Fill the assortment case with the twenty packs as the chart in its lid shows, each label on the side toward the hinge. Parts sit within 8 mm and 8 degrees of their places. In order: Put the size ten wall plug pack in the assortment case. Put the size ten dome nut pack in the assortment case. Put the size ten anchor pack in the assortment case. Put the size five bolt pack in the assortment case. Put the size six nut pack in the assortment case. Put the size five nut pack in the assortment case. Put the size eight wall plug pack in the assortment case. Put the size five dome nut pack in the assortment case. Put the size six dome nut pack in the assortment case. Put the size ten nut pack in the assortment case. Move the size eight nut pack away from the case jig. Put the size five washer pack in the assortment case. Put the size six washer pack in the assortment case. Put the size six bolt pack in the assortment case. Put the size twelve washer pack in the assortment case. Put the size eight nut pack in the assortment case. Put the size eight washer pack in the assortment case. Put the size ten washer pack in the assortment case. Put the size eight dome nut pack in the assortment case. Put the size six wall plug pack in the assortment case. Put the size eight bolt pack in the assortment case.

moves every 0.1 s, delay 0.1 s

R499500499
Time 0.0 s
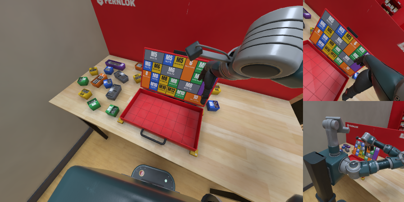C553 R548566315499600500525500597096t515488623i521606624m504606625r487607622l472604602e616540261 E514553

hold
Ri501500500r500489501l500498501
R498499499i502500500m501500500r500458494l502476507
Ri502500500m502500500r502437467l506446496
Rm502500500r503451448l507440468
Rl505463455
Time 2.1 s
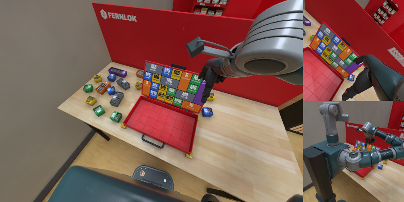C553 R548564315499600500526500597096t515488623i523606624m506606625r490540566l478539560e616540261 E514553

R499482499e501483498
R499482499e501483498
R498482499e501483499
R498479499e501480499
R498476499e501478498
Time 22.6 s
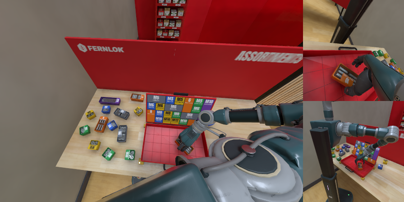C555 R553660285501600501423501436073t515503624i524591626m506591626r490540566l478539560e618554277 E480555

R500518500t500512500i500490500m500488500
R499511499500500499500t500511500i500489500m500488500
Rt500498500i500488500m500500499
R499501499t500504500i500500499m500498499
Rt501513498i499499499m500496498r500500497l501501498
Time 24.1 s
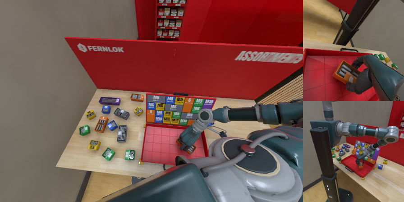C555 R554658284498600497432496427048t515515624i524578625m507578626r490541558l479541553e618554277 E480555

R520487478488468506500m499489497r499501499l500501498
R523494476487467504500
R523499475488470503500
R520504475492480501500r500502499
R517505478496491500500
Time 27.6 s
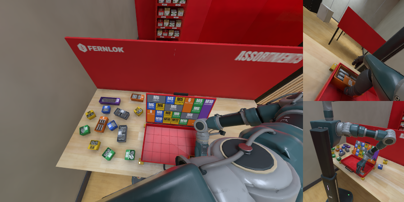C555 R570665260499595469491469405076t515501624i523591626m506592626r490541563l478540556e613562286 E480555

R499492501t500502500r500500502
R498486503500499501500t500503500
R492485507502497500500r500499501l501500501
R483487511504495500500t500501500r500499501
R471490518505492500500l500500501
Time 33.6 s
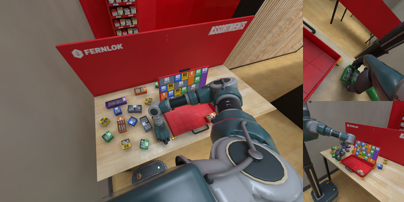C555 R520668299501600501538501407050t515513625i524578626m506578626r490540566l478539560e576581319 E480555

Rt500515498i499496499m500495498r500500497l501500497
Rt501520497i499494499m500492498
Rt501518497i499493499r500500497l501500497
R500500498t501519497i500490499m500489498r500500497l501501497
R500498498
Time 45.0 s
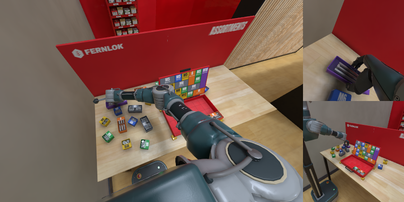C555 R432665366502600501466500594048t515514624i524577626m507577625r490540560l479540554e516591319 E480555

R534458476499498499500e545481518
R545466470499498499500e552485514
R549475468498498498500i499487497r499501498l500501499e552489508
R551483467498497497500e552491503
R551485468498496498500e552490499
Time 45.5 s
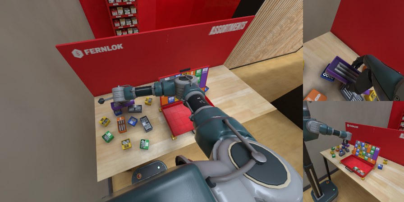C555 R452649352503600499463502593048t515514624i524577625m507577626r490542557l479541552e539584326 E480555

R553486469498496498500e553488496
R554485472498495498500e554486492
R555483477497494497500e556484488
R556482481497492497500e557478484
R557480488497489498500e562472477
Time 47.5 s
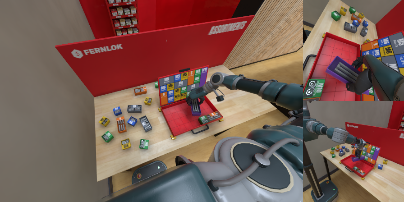C555 R579645347523597501403523506048t515514624i524577625m507577626r490542556l478541551e616554281 E480555

R555510521500478494500
R551512522500479495500e485510528
R541512518500483496500e483509529
R528509514501487496500e486510522
R514505506e491508514
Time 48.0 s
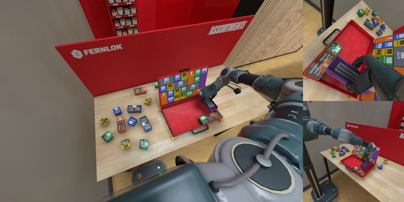C555 R605651358529595509409530473048t515514624i524577625m507577626r490542556l478541551e610559291 E480555

hold
Rt503525495i499487498r500501499l500501499
R498498498
hold
hold
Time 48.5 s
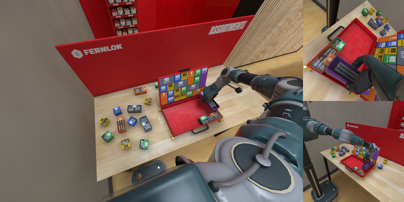C555 R608652360530595511410532470048t516514624i524577625m507577626r490543555l478542551e608560294 E480555

hold
hold
R498497498
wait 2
R499498499500499500500
R499502498
R499508497501499500500
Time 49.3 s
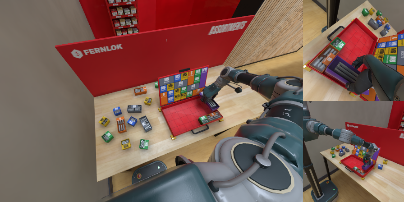C555 R608652360530595511410532469048t516514624i524577625m507577626r490543555l478542551e608560295 E480555

R500515497502499499500
R501520498t501525495
R501519499
R501515499
R501510499
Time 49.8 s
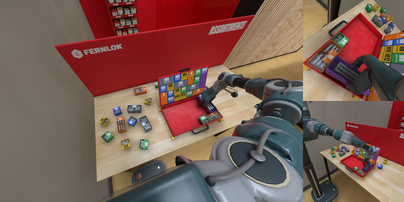C555 R609662360531594512411533468048t516514624i524577625m507577626r490543555l478542551e606564297 E480555

R500505498
R499501498
hold
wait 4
R499496498
hold
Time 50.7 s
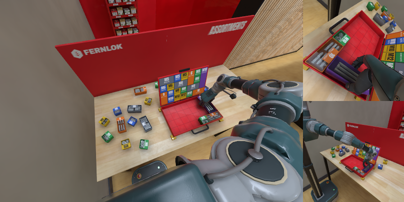C555 R609665360531594513411533468048t516514624i524577625m507577626r490543555l478542551e604566298 E480555

hold
hold
R500499499t500513498i499493499m500493498
R501498499t500499500i500499500m500499500
R501497499i500501500m500501500
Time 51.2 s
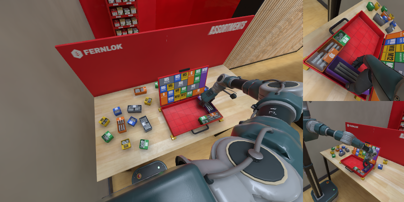C555 R609665360531594513411533468048t516514624i524577625m507577626r490543555l478542551e604566299 E480555

R502496499t500499500i500502500m500502500
R504497500500500501500t500499500i500502500m500502500
R506498501t500495500i500506500m500507500r500499504l500499503
R507499501501500500500t500491500i500512500m500512500
R508499501t499492500i499513500m499513499r500498507l501498506
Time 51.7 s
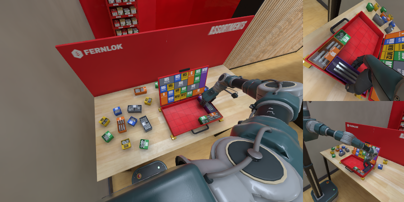C555 R612664361529595513411532468056t516510624i524582625m507582626r490542556l478542551e604567300 E480555

R507498501m499507500r500499504l501499503
R504498500i500501500m500501500l500500503
Rr500500502l500500502
R500497499i500497500m500497500
R498491498i500497500r500500502
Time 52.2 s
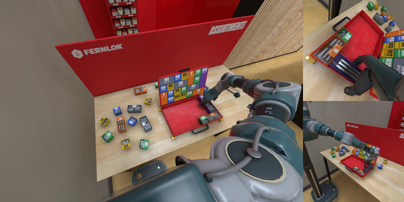C555 R615664362530595513411532469076t515502624i524593625m506593626r490541563l478540557e603568300 E480555

R495484497r500500502l501500501
R484481493500502501500
R471482489500504501500
R456484485500506502500i500501500l500499501
R445487482500508503500
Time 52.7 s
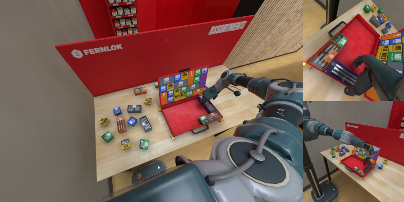C555 R608657360529595513410532471074t515502624i524590625m506591626r490540566l479540559e607562295 E480555

R440490480501509503500m500501500
R439492480501510503500
R438492480500511503500
R438493481500511503500e501497500
R438493482501512504500e499497503
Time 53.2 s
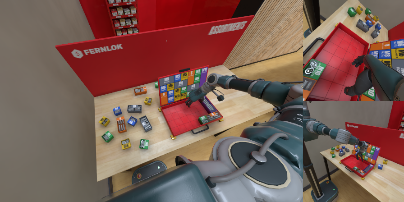C555 R577652351527596509405528487074t515502624i524591625m506592626r490540566l478539560e612558288 E480555

R438493482501513504500
R439494482501513503500
R438494484501514503500
R437494486501516504500
R437494488501518504500
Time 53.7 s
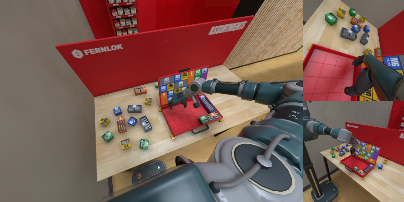C555 R544650343523597505403523510074t515502624i524591625m506592626r490540566l478539560e610559293 E480555

R437495492501520503500e477509529
R436497498501523504500e471512533
R437499506501527505500
R439501513501531505500
R445503520502534505500
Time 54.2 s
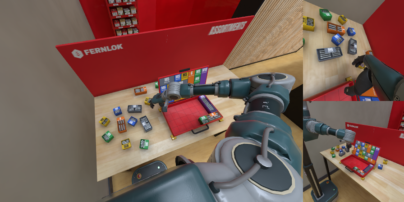C555 R511648341517599499413516547074t515502624i524591625m506592626r490540566l478539560e596565308 E480555

R450506524502535505500
R455510523503535505500
R458512521503535504500e451528516
R460516514504536504500e447530511
R461518506505534503500e445531506
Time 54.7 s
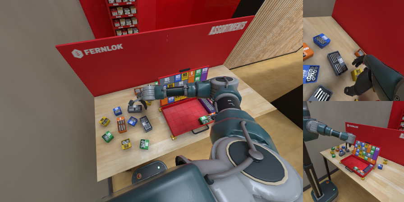C555 R484652352506600495456507590074t515502624i524591625m506592626r490540566l478539560e572581320 E480555

R467519494505527502500
R476516488504519501500
R489510490502510501500
R497504496
hold
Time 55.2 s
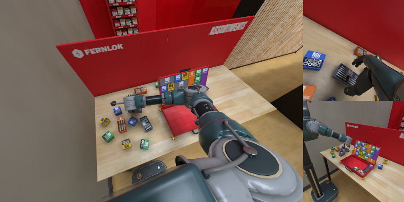C555 R469660351500600500497500600075t515502624i524591625m506592626r490540566l478539560e552594321 E480555

hold
hold
hold
hold
R500500499
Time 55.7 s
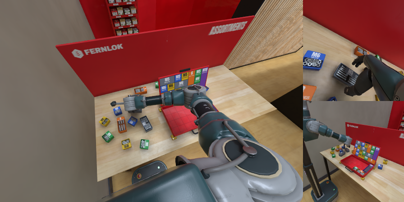C555 R469661351500600500497500600075t515502624i524591625m506592626r490540566l478539560e551594321 E480555

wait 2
R501510500t500505500i500495500m500495500
R501520500t500511500i500489500m500489500
R501519500t500512500i500488500m500488500
R500511499t500511500i500488500m500488500
R499504499500500500500t500510500i500488500m500488500
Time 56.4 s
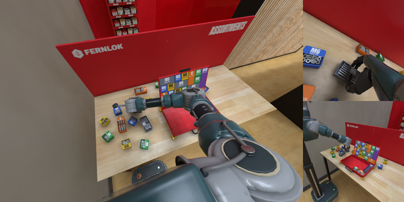C555 R470667352501600500497500600053t515513624i524580625m506580626r490540566l478539560e550597319 E480555

Rt501502500i500499500m500498500
Rt501512498i499496499m500496498r500500498l501501498
Rt502523496i499492498m500492497r500500497
Rt502525495i499489498m500490497r500500497l501500497
Rt503526495i499486498m500487497r500500497l500500498
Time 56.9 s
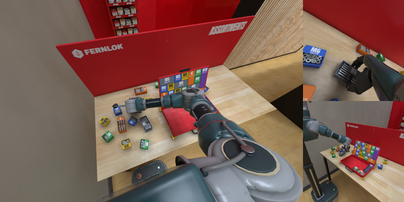C555 R470668352500600500497500600048t514515624i524578625m506578625r490540564l479540558e550597319 E480555

Rr500500497l500500498
R500498499r500500497l500500498
R500488499m499487497r500500497l501501498e502492504
R502475499e506487507
R510464499502499500500r500501497l500501498e516483507
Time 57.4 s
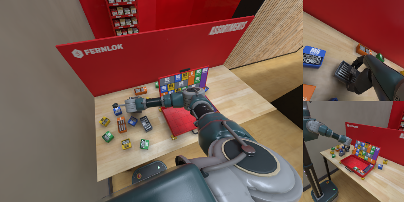C555 R470665352500600500497500600048t515514624i524577625m506577625r490540559l479540554e551596319 E480555

R521463497504497500500e528483503
R534473493506496500500e540485497
R543486487507495500500r500501499l500501498e547488490
R543488479507494501500e548488486
R539484473507493501500e546487484
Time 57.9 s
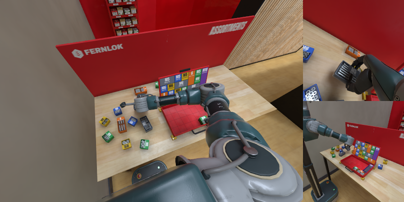C555 R486652349500600509491491599048t515514624i524577625m506577625r490542557l478541551e567588319 E480555

R539486470507493501500t501526495i499487498r499501499e546486480
R541492472506493501500e547485475
R545499484506493501500e549480470
R548504497506493501500e548475467
R549507508505493501500
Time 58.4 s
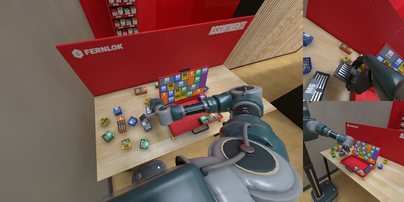C555 R508648338496598522478478595048t515514624i524577625m506577625r490542556l478542551e592580308 E480555

R548507513504494501500
R547506514504495501500
R546506513504496501500
R539504508503497501500
R528502504502498500500
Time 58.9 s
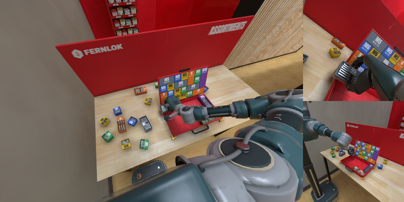C555 R534652345492596528469471590048t515514624i524577625m506577625r490542556l478542551e610567291 E480555

R514500501
hold
hold
R499499498
R500500498
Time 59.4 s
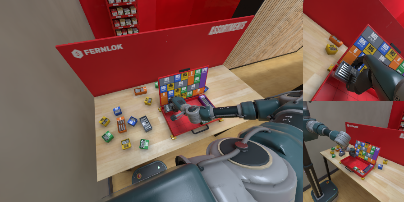C555 R539652346491595529468470590048t515514624i524577625m506577625r490542556l478542551e613563287 E480555

R500505498500500501500
R500512498
R499519498500500501500
R498521500
R497518500
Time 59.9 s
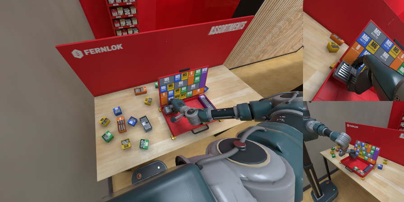C555 R539659346490595529468470590048t515514624i524577625m506577625r490542556l478542551e611566288 E480555

R496513500
R497508499e495505506
R498504500
R499501500
hold
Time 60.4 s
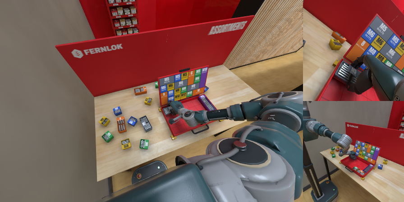C555 R538665346490595529468469590048t515514624i524577625m506577625r490542556l478542551e609570292 E480555

hold
hold
R499498498502500501500t501513498i499494499m500494498
R499497498505500502500t499500500i500499500m500499500
R500496498508500502500t500499500i500501500m500501500
R500495498511500503500t500499500i500502500m500502500
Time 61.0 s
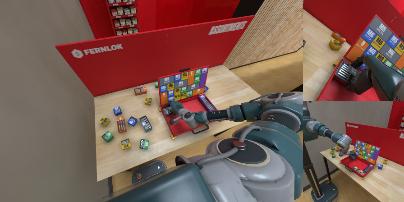C555 R538665346488594532469466589050t514513624i524577625m506577625r490542556l478542551e609571291 E480555

R500494498513500505500t501500500i500503500m500503500
R499494500515500505500t500495500i500507500m500507500r500500503l500499503
R497495504515500505500t500490500i500511500m500511500r500499504
R496496506514500505500t500490500i500510500m500510500r500498507l501498506
R497497505509500503500t501492500l500499503
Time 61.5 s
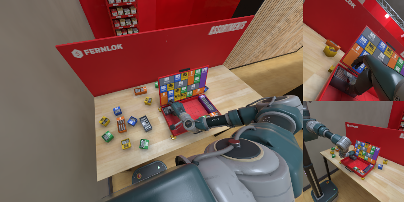C555 R538661348482583553472444578064t514506624i524585626m506585626r490542558l478541553e608575291 E480555

R498498503r500500503l500500503
R498498502t501499500r500500502l500500502
R499497500t500502500r500500502
R500492496t500503500
R500486492t500504500r500500502l501500501
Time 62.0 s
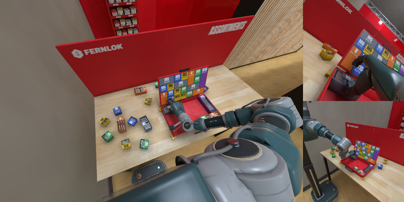C555 R537660350479578559473437573078t515498624i524591626m506591626r490541564l478540558e607577291 E480555

R493488488499500500500
R481492485497499499500t500502500
R464493479495498498500l500499501e492507508
R451492474494498498500e486514513
R446495474493498497500e480521516
